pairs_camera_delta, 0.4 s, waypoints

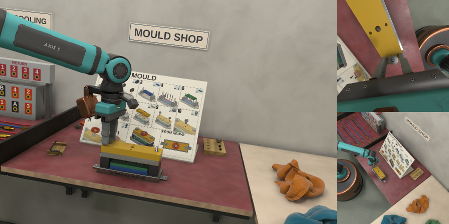R -188 85 966, -11 96 24, -34 19 -92, 35. Base. Camera 444, 11 -96 -24

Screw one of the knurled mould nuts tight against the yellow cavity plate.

position x=+0 y=-1 z=+0 rotation rx=-0.8 ry=+6.2 rz=+1.7 grip=-35 | base forward=+0 left=+0 turn_left=+0.0
